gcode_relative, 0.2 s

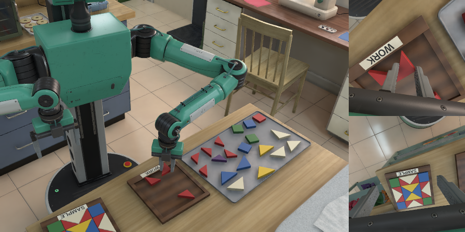R 443 -234 1042, 0 0 -100, 0 100 0, 110. L 507 128 830, 0 0 -100, 61 79 0, 30. Base. Camera 1350 -375 1853, -67 41 -62, 50 86 4

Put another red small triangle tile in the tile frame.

T2 G91 G1 X1.2 Y-0.5 Z-7.5 A0.0 B0.0 C0.0 S24.0
